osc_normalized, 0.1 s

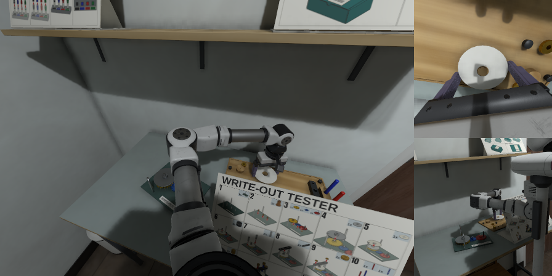R 713 -182 932, 0 0 -100, -28 96 0, 105. Base. Camera 255 15 1474, 77 14 -63, 17 -98 0

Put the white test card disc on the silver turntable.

[-0.003, 0.000, 0.018, 0.000, 0.000, 0.000, -0.86, 0.000, 0.000, 0.000]
